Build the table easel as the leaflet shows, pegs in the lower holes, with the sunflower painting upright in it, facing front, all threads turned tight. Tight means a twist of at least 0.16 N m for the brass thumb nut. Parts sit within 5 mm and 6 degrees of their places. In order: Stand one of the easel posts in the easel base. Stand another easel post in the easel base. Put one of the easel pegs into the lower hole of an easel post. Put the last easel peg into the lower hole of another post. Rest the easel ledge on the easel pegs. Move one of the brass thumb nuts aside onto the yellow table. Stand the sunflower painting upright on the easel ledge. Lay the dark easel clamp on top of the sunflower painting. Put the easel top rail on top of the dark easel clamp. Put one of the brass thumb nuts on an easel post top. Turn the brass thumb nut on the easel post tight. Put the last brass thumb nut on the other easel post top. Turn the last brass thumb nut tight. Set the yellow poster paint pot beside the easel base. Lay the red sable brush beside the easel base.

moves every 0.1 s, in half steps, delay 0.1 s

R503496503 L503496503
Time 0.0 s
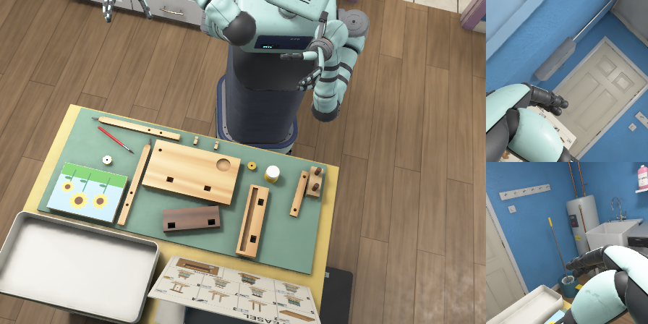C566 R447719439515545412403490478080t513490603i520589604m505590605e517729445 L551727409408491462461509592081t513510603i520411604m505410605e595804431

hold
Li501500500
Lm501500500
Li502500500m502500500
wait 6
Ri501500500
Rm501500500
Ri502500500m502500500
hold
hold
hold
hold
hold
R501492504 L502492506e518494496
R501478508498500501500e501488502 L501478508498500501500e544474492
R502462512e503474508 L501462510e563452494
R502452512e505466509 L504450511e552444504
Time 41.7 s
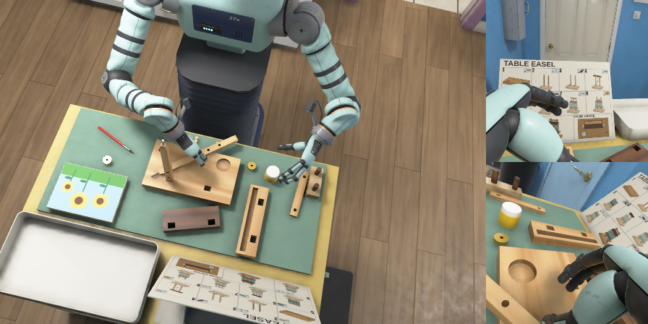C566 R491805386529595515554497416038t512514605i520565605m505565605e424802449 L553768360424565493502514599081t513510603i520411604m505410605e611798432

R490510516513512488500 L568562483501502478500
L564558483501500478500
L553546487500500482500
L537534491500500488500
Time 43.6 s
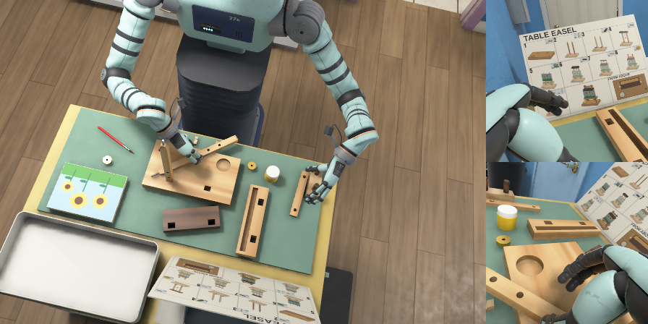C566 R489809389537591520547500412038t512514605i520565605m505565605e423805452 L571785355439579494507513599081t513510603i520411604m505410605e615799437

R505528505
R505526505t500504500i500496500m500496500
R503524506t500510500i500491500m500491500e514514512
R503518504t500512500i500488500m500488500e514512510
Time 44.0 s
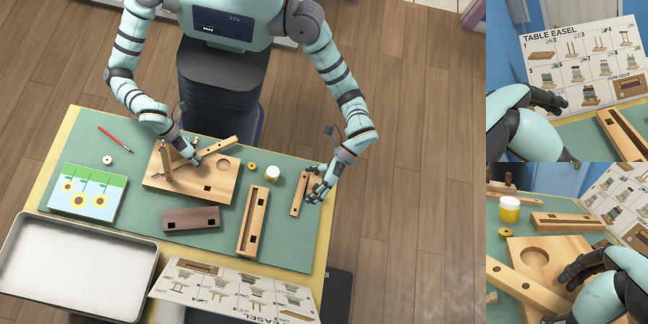C566 R491815389537591520548500412035t513516605i520563605m505563605e425808455 L571785355439579494507513599081t513510603i520411604m505410605e615799437

R501508504t500502500i500498500m500499500
Rt501508498i499496499m500497499
R498498502t501515496i499493498m500494498
Rt502522493i499489497m499489497
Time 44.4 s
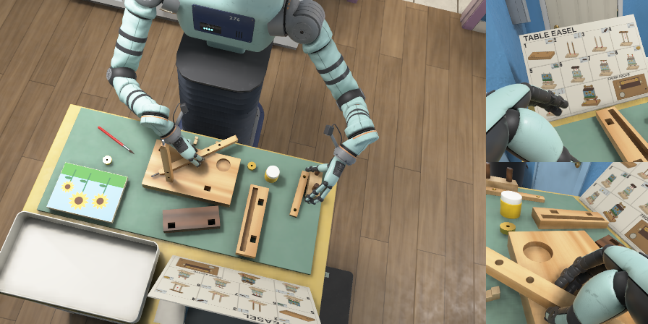C566 R491817390537591520547500412017t513526604i520555605m505555604e426809456 L571785355439579494507513599081t513510603i520411604m505410605e615799437

Rt501515495i499492498m499492498
Rt501512496i499493498m499493498
hold
hold
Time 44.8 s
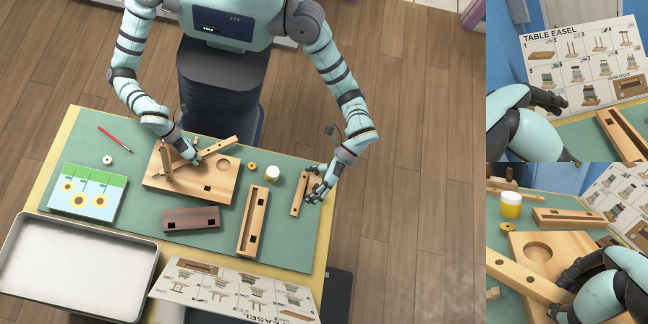C566 R491817390537591520548500412015t513527604i520554605m505554605e426809456 L571785355439579494507513599081t513510603i520411604m505410605e615799437

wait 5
R498494502
R498482502
R498472502
R498468502
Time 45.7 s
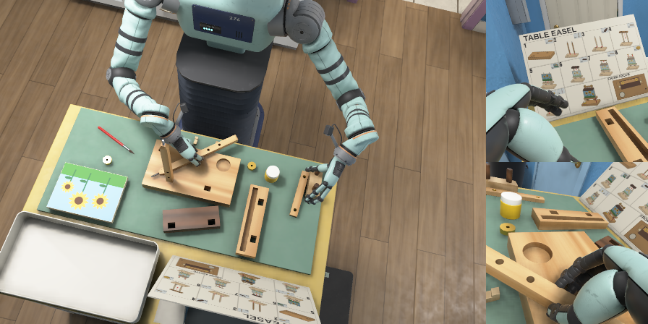C566 R491814390537591520547500412015t513526604i520554605m505554605e425808455 L571785355439579494507513599081t513510603i520411604m505410605e615799437

R498472502
R498484502t501514495i499492498m500493497
Rt502516494i499491497m500492496
Rt502518493i499490497m500491496
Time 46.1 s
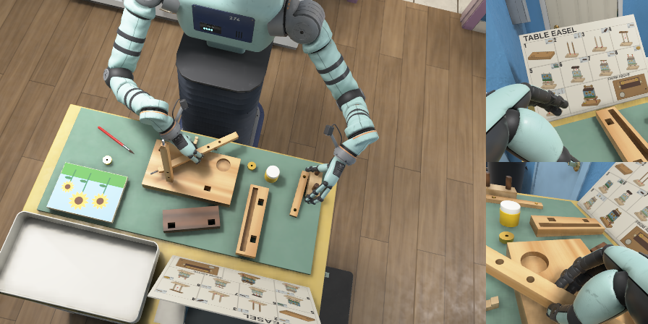C566 R491811390537591520547500412015t513527604i520554605m505554605e424806453 L571785355439579494507513599081t513510603i520411604m505410605e615799437

hold
R503492508498498500500
R513482524491492507500
R524472541484486514500
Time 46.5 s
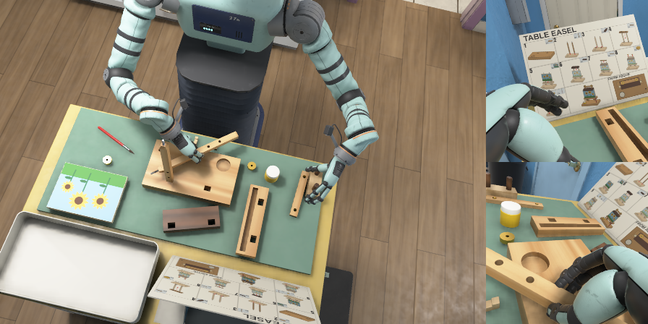C566 R492810391536591519549499413014t513527604i520554605m505554604e424806453 L571785355439579494507513599081t513510603i520411604m505410605e615799437

R529466551478482519500e504492487
R534464554477480521500e509488481
R534464556477480521500e509482475
R533462550477480521500e510476468
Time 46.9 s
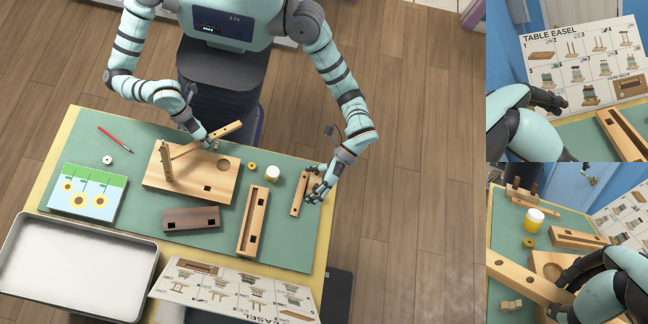C566 R498803401519598507561494421014t513527604i520554605m505554604e425803449 L571785355439579494507513599081t513510603i520411604m505410605e615799437

R529464538477480521500e515472462
R526464527479480521500e519466459
R524462513479480521500
R524462499477480521500
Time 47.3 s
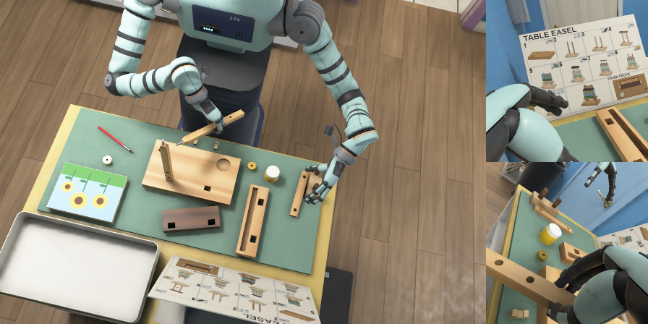C566 R504796407503600491573492432014t513527604i520554605m505554604e429796440 L571785355439579494507513599081t513510603i520411604m505410605e615799437

R521464489477482521500
R518462481476482519500
R516462472476480519500
R513466466477480521500
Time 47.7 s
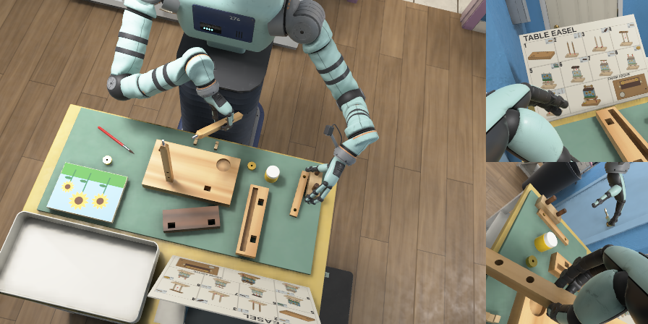C566 R509788403489596473583494445014t513527604i520554605m505554604e434787432 L571785355439579494507513599081t513510603i520411604m505410605e615799437

R509470460477480521500e522476481
R506472453476480519500
R500478443474482520500
R493482434474482520500
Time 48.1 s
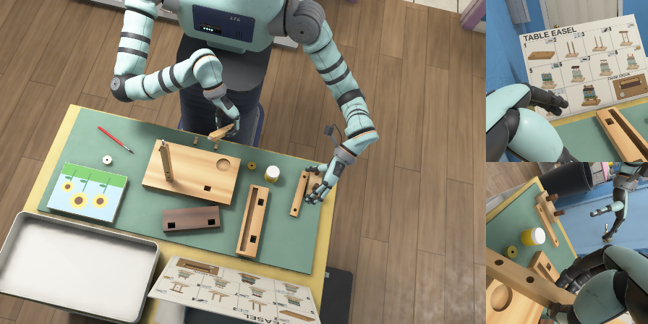C566 R510782390478585452592501460014t513527604i520554605m505554604e437782428 L571785355439579494507513599081t513510603i520411604m505410605e615799437

R488490425475480522500
R485494419475480522500
R482494416474480520500
R483494418474482520500
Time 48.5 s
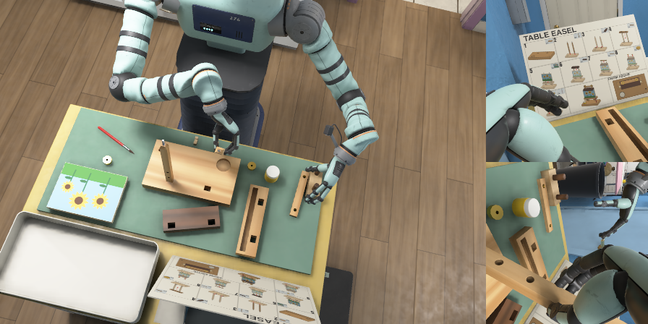C566 R507780371474571435596511473014t513527604i520554605m505554604e436778427 L571785355439579494507513599081t513510603i520411604m505410605e615799437

R484498428476484517500
R486504443482486515500
R489514467489492508500
R494518487494496503500
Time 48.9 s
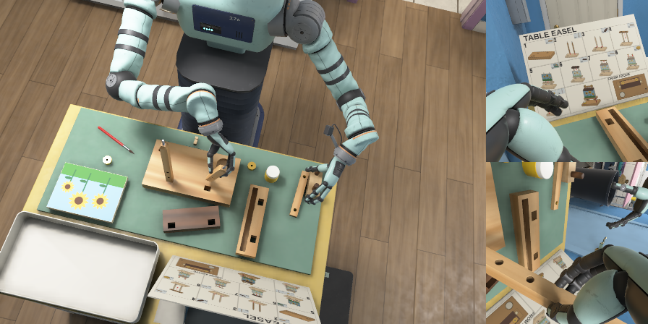C566 R505782358473559424596519481014t513527604i520554605m505554604e435776426 L571785355439579494507513599081t513510603i520411604m505410605e615799437

R498510498t501514495i498492497m500493497
R498502502t501512496i498493498m500494498
Rt501514496
Rt502516494i499492497m499493497
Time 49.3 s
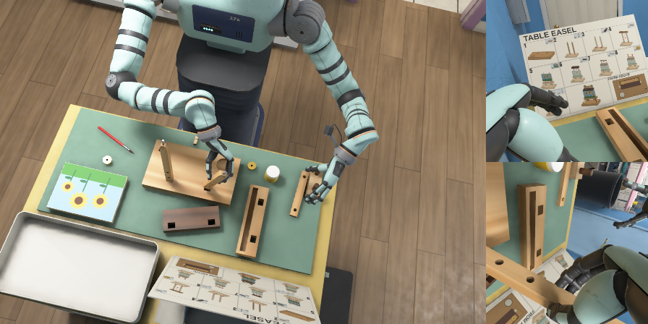C566 R505783357473558423596519481015t513526604i519554605m506554604e434777427 L571785355439579494507513599081t513510603i520411604m505410605e615799437

R498498502t502519493i499490497m499491496
R496506503500498498500
R498510502502496498500i499489497m500490496
R500506498
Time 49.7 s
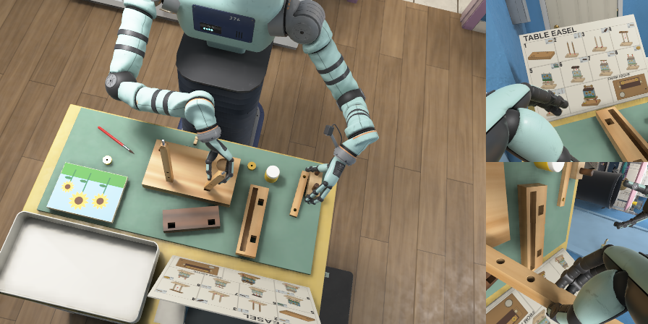C566 R504785357475559423597518482015t513527604i519554605m505554604e434778427 L571785355439579494507513599081t513510603i520411604m505410605e615799437

R503502495
R505500495
R502500498498500498500
R495500507491500495500
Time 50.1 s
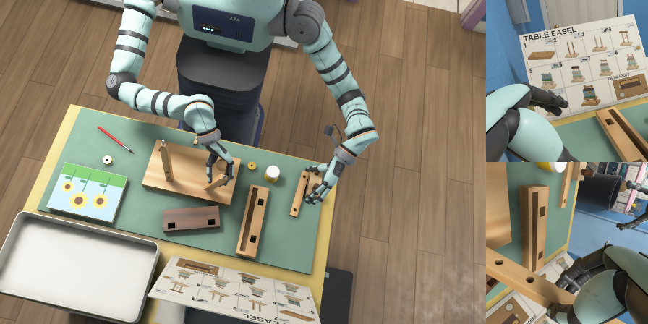C566 R505786356475559423597518483014t513526604i520553605m506554604e435778427 L571785355439579494507513599081t513510603i520411604m505410605e615799437

R490498516487500492500
R485500522484500488500
R483502525480500487500
R483502526480500487500
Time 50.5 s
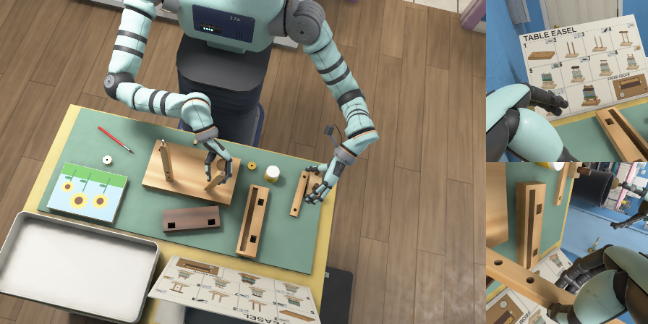C566 R503786359479552417598510481014t512526604i520553605m506554605e430785432 L571785355439579494507513599081t513510603i520411604m505410605e615799437

R483504525482500488500
R486508518487500492500
R492506513493500495500
R495504507498500498500
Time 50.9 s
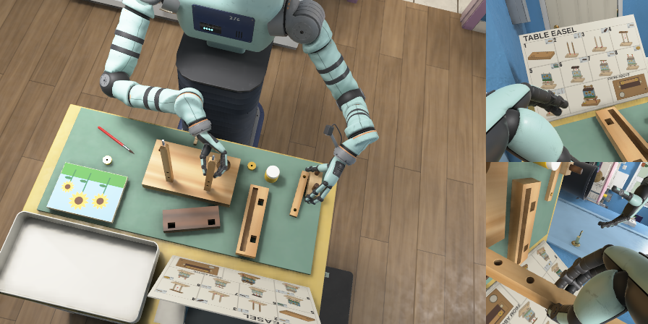C566 R501787363483544412598500481014t512526604i520553605m506554605e426792438 L571785355439579494507513599081t513510603i520411604m505410605e615799437

hold
R498498502
hold
R498502502
R497510506496498499500
